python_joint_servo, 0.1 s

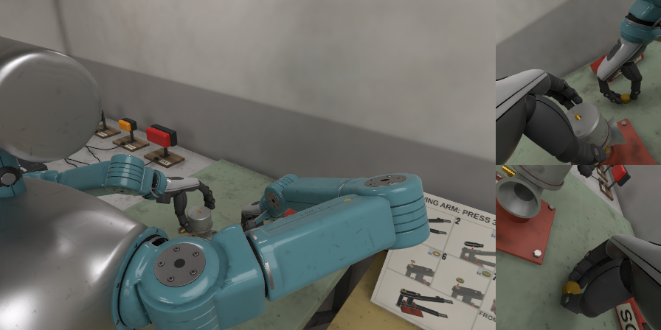R joints 112 52 -123 107 81 -29 13, 524 -194 856, 0 0 -100, 69 72 0, 20, tips 15 29 124, 21 63 125, 4 63 125. L joints 73 13 -72 121 25 -90 80, 457 -75 951, 12 -30 -95, -95 23 -19, 70, tips 16 -4 124, 22 -89 125, 4 -89 125. Torso joints 245. Base. Camera -172 -392 1460, 84 26 -47, 30 -95 1
right.servo_j([1.947, 0.912, -2.140, 1.870, 1.416, -0.506, 0.222])
right.gripper.move(0.020)
right.move_thumb(0.015, 0.029, 0.124)
right.move_index(0.021, 0.063, 0.125)
right.move_middle(0.004, 0.063, 0.125)
left.servo_j([1.275, 0.232, -1.253, 2.109, 0.440, -1.572, 1.395])
left.gripper.move(0.070)
left.move_thumb(0.016, -0.004, 0.124)
left.move_index(0.022, -0.089, 0.125)
left.move_middle(0.004, -0.089, 0.125)
torso.move(0.245)
base.move(0.000, 0.000, 0.000)

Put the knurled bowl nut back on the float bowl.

right.gripper.move(0.003)
right.move_thumb(0.015, 0.036, 0.123)
right.move_middle(0.004, 0.060, 0.125)
left.move_thumb(0.016, -0.003, 0.124)
left.move_middle(0.004, -0.090, 0.125)
